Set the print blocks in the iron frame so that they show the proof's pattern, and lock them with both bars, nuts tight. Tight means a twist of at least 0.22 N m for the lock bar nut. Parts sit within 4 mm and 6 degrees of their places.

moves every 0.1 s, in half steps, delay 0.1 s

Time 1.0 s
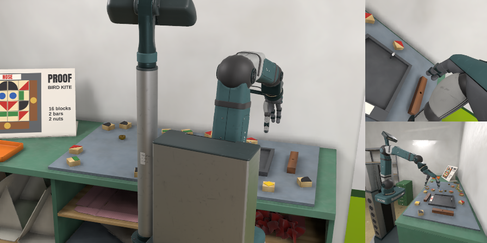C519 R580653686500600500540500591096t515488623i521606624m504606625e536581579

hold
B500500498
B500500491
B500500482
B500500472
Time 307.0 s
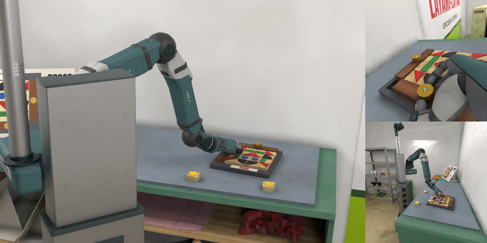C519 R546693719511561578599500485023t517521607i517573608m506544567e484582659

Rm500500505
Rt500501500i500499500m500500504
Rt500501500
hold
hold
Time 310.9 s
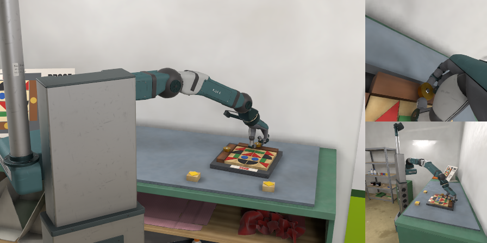C519 R577693730503600496576500565014t517526607i517567608m506543574e489610661

Rt500504498i501493497m500500499
Rt501512495i503486494m500500497
Rt502517493i504481490
Ri503483491m500500497
R497498499502500499500t502517493i502482491m500500497
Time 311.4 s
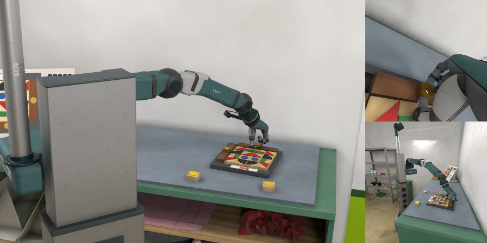C519 R577693730503600496576500565010t517529605i520565607m506543571e489611661

R498500501505508501500m500500497
R499500498509516506500m500500497
R501500497513522511500m500500497
R501500497516526511500
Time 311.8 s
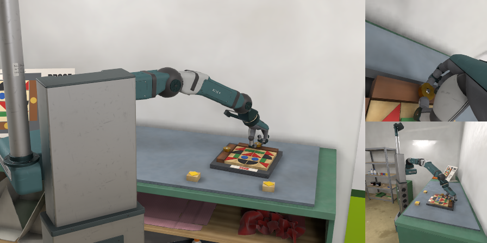C519 R577693730500600500580500560010t515529606i518565607m506543568e489610661

R501500497518530510500t505517493m500500497
R502500496521530511500
R502500496520530509500
R501500495521530508500t507517492m500501498
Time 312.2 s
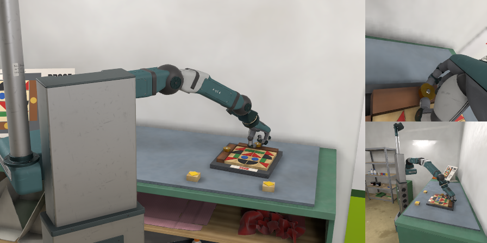C519 R577693731494599514591499542010t513529606i518565608m506544564e490607660

R501500495521530508500
R501502497523528507500
R500500500522526505500
R500500500524526504500
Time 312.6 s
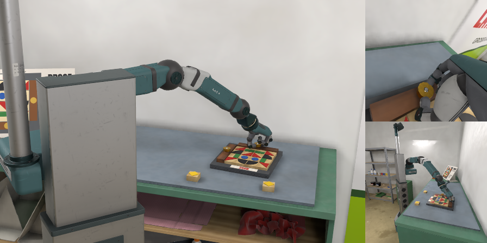C519 R577693730493595531597499523009t513530605i518564607m506544563e490603659

R499500503525526503500t508516494m500501500
R499500503527524502500
R499500503529524501500
R499500503529522501500
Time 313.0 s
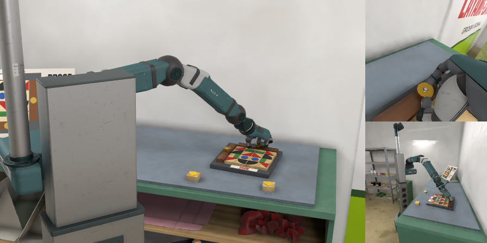C519 R577693731498587548600499505009t512531604i518564608m506545563e490600659

R500502504531522500500
R502502503531520497500
R501504502533518496500t514514494i504481488
R501508502535518495500
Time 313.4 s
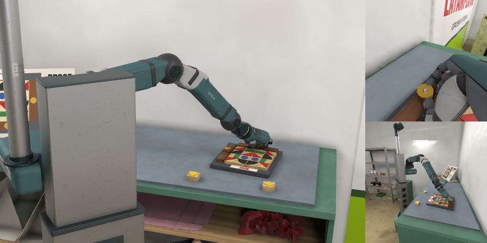C519 R577692731506576564600500491008t508533605i517565610m506545563e490598659

R502510503535516492500
R500512504533514492500t512512495i504484490
R500514504526510493500t505504499i501494497
Rt502498500i500501500
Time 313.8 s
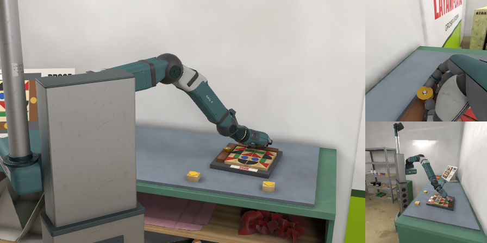C519 R577691732512566574599501483007t504533605i518565610m506545563e490598659

Rt502496499i498504500
Rt503494500i499506500
R497522502t510490499i499508499m500499505
Rt515488501i500505499m500498507
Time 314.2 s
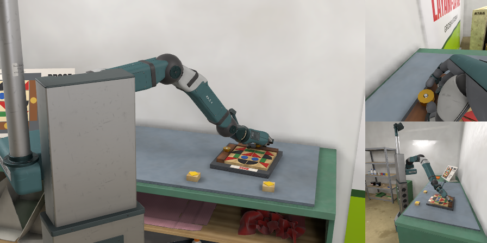C519 R578690732514564576598500482012t500530606i517570610m506545563e490598659

R492524502t516488501i500502499m500498507
Rt519490499m500500506
R485524509t523491497i500499499m500500505
Rt523492495
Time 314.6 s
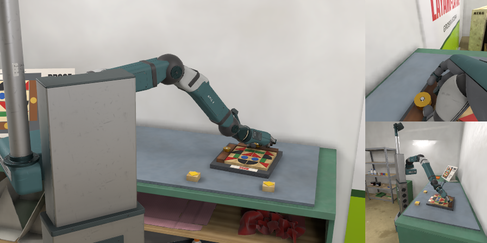C519 R579690731513565575598501482020t502523609i517573608m506543572e490598658

Rt525492494
R481522511t526492494
Rt526493493
hold
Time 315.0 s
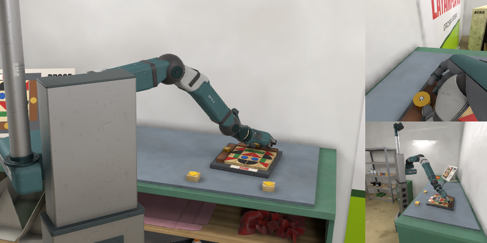C519 R579690731512567573598502482020t504523608i517572608m506543574e490598658

hold
R484516512
R485512509
R486508508t525491494
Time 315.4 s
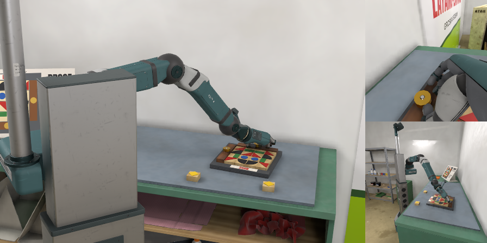C519 R578691731511567573598503483018t504525607i517572608m506543574e490598658

R491502505t525491494
R495496503520506490500t525491494
R497490502
R497484499t526493493
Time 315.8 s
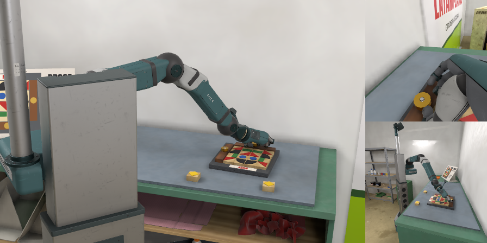C519 R577690732512566574599501483021t502522607i517572608m506543574e489597659

R499478498t526494493
R499474498t526495492
R501468497t526497492
R501470497t527497492
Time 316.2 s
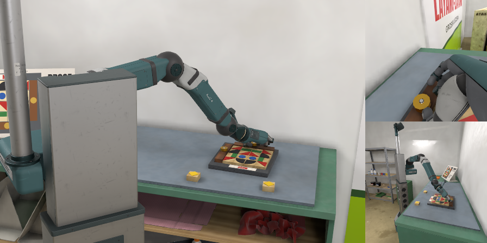C519 R577689732513565575599500483023t502520608i517572608m506543574e489596659

Rt526498491
Rt525499491
hold
Rt525500490
R501476502505502497500
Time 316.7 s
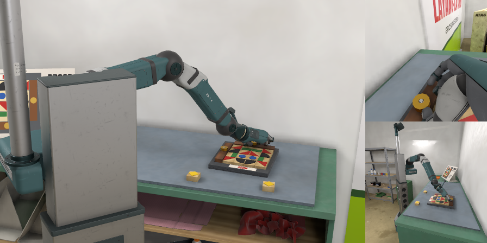C519 R577689732514565575599499483023t502520608i517572608m506543574e489596658

R501474502491494494500t524501490
R502472503479486489500
R504470507468478487500t522502489
R504466510461472486500t519502488
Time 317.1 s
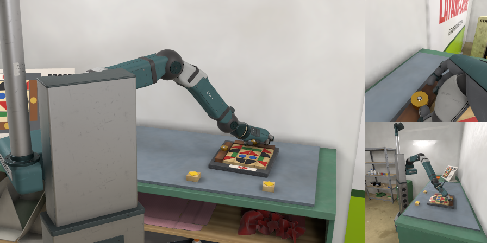C519 R577689731510574567599495491023t509520609i517572608m506543574e489594658

R504462514459466487500t516503488
R500462519458462488500
R497462523458460488500t507501490
R497460523457458491500t506500491
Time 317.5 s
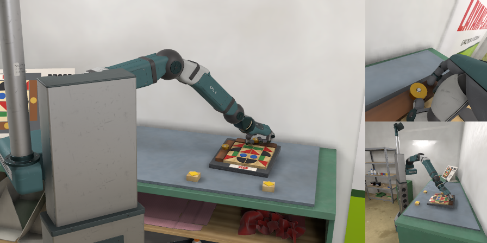C519 R578689729503591541598489517020t522523606i517572608m506543574e489595658

R498458520458458493500t505499492
R498456515464460494500
R496460516469464495500t502498493
R495460515480476498500t500497494
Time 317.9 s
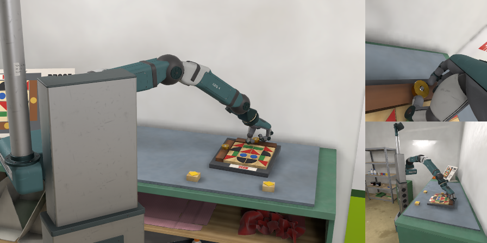C519 R578689729500599512588494548019t526523605i517572607m506543574e489599659

R494462513490488499500
R495462510t498497495
Rt497497494i500501501
Rt492497501
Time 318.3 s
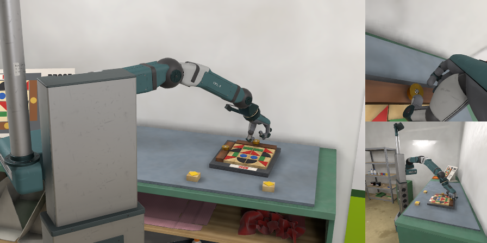C519 R578685730503600503581496558018t527524602i517572607m506543574e489601660

Rt492497503
Rt493497504
hold
R498502501
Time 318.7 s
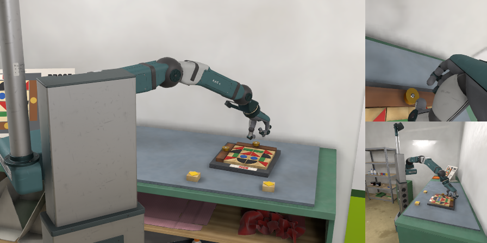C519 R577684731501600503581498558021t519522605i517572608m506543574e489602660

R496514505
R494522509
R492526510500498500500
R492526510
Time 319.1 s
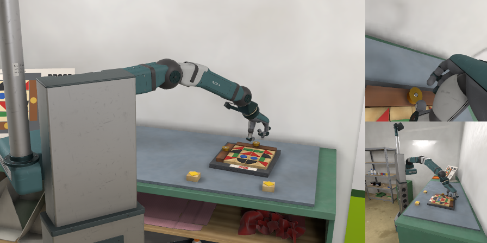C519 R577687732501600503581498558021t517522606i517572608m506543574e489604661

R495516508
R498506504
hold
Rt500505500i500495500
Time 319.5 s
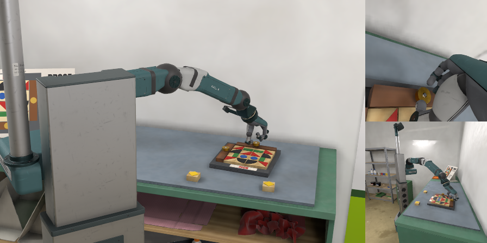C519 R576690733501600503581498559021t517522606i517572608m506543574e489607662

hold
Ri501495500
Rt500502500i501495500
Rt500497500i501495500
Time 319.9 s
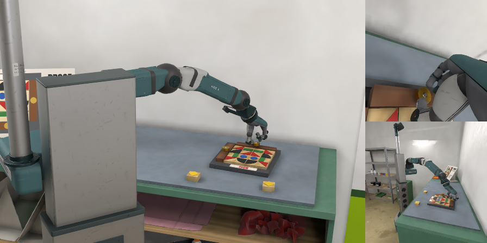C519 R576690733501600503581498559015t517526607i517568608m506543574e489607662

Ri500495500
Ri500495500
Ri500495500
Ri501495500
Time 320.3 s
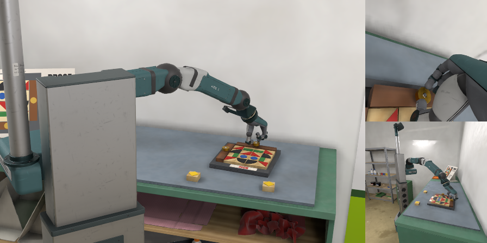C519 R576690733501600503581498559014t517523606i518562608m506543574e489607662

Ri501495500
Rt500502500i501498499
Rt500509498i501494496m500500498
Rt501516494i502488492m500500497
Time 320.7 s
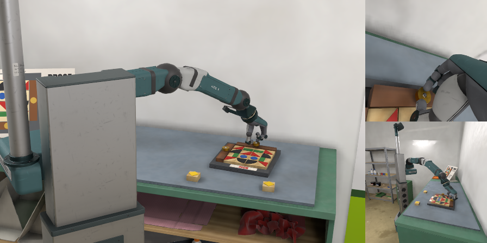C519 R576690733501600503581498559011t517523607i519556608m506543574e489607662

Rt502520492i503484490m500500497
Rt500502502i499500504m500500502
Rt500499504
Rt500500503i499503504
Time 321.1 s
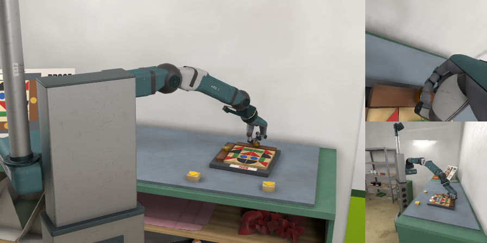C519 R576690733501600503581498559000t518537603i520548604m506543572e489607662

Rt500503501
Rt500505500
Rt500506500
Rt501506497i501495497m500500499
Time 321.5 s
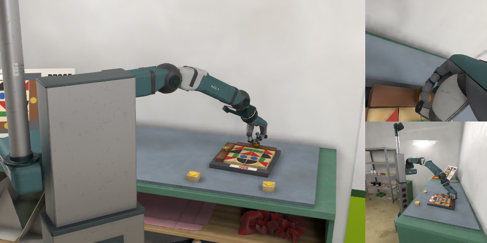C519 R575690733501600503581498559000t518537607i519551608m506543574e489607662

R500502500504506502500t501512492i502489492m500500497
R503502501508510505500t503518487i504484488
R503500501510516505500m500500497
R503500501511518507500t503519488i504485488m500500497
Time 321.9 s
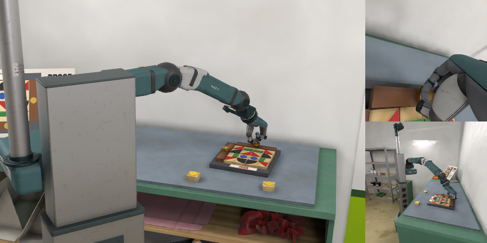C519 R575690733499600506584498555000t518539606i520549607m506543571e489606661

R503500501512520509500i504484488m500500497
R501500502514520508500m500500497
R501500502515520505500t503520488i504484487m500500497
R500500500515518505500m500500497
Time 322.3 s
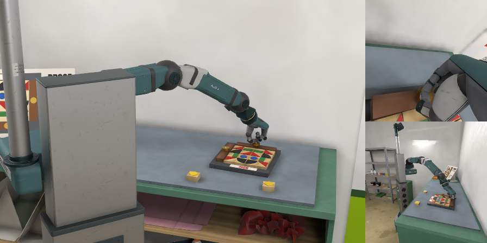C519 R575690733495599516591498542000t518539606i520548607m507544568e489604661

R502502499515520505500t503520487m500500497
R502502499516520507500m500500497
R500502500516518507500m500501498
R501502502515518505500m500501498
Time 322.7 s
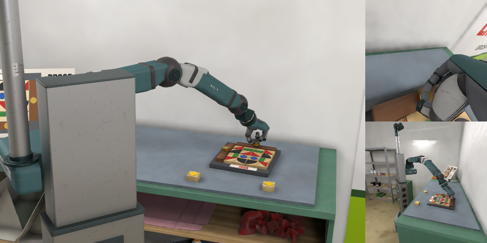C519 R575690733494596527596498529000t517539606i520548607m507544564e489601661

R500502500515518505500m500501499
R501502497516518504500t503518489i504485488
R501502497516518504500
R500502500518518503500t502515492i503488491
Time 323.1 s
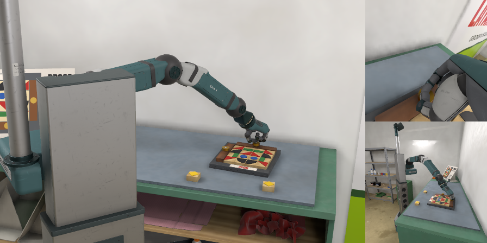C519 R575690734495592539599498517000t518539606i520548607m507545563e489599660

R500502500518516503500t502517490i503486489
R500504500518516503500t502512493i502492493
R499504498518516503500m500500501
R499504498520516502500t502513493i502491493m500500502
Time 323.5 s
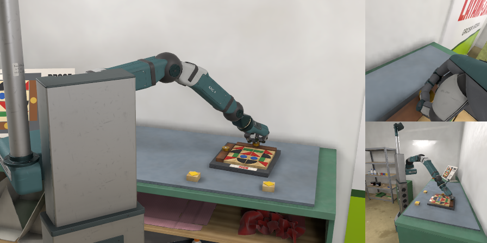C519 R575690734499586551600499504000t518539606i520549607m507545563e489597660

R499502498519514500500t503519488i504485488
R500502500521514499500t503519487i504483486m499500500
R500504500521514499500t503519487m500500499
R500504500521512499500t503516490i503487490
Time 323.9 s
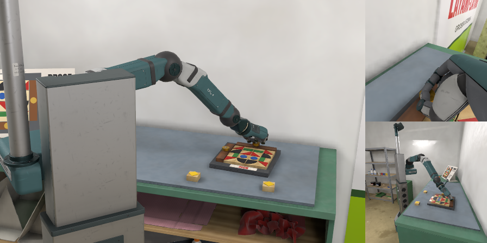C519 R575690735504578563600499494000t517540606i519549607m506545564e489597660

R499502498521512499500t502514492i502489492m500501497
R500502500522512498500t502509494i502493495
R500504500522510498500t501505496i501497497m500501497
R500504500521510496500t500501498i500501499m500501498
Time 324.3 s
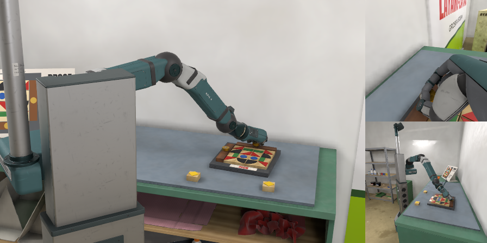C519 R576690735511567574599500485000t517540606i519550607m506546561e489597660

R500502500521508496500t500500499m500499502
R500502500520508497500i500501500m500499504
R500502500513504499500t500495501i500506501m500499505
Rt499488502i498515502m500499507
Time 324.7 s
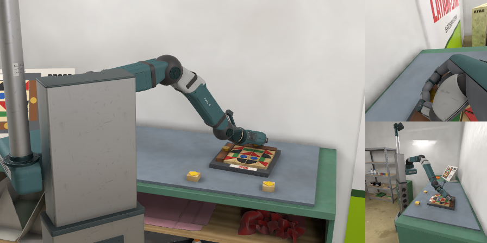C519 R576690735516556581598501480000t518539605i519552607m506545563e489599660

Rt498482501i497520501m500498508
R500500500500500500500t499484501i498516500m500500506
Rt499489500i498510499m500500506
Rt500497499i499503499
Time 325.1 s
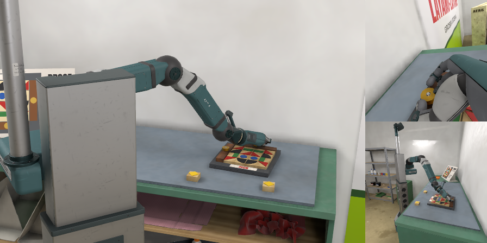C519 R576690735517555582598501479021t516522607i517572608m506544571e489600660

Rm500500502
Rt500502500i500499500
hold
Ri500499500
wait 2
R500496500
R500494500
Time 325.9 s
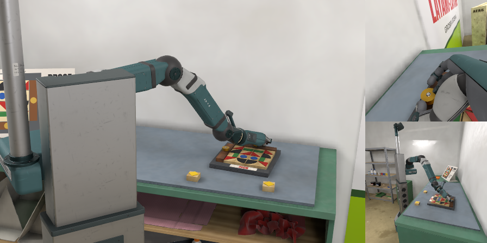C519 R576690735517555582598501479022t516522607i517572607m506544574e489600660

R499490498
R499488498
R500486500
R500484500
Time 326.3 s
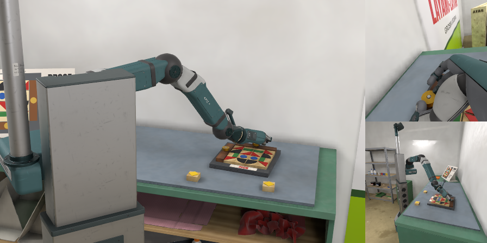C519 R576687735517555582598501479021t516522607i517572607m506544574e489598660

R500484500
R500482500
R500482500
R500484500
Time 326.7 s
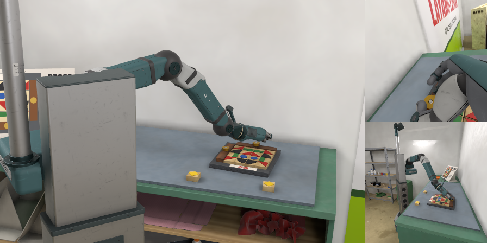C519 R576684735517555582598501479021t516522607i517572607m506544574e489596659

hold
hold
hold
R500500500486494497500
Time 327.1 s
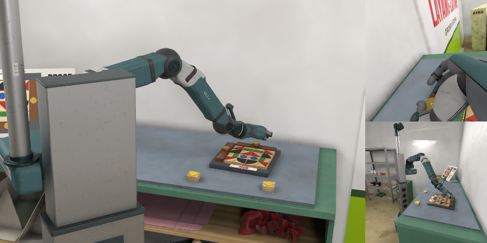C519 R576683735517555582598501479021t516522607i517572607m506544574e488594659

R500500500473486493500
R501498502460480492500
R503500501453474489500
R503502501451470488500
